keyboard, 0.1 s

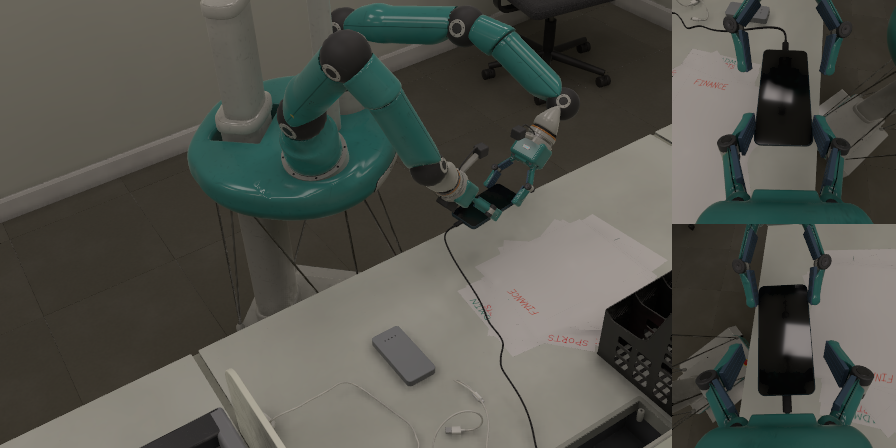R 220 1146 1386, 51 76 40, 62 1 -79, 96. L 278 1154 1431, -60 65 -47, -61 0 79, 71. Camera 1276, -5 65 76, 100 8 0

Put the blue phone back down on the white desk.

L> x11
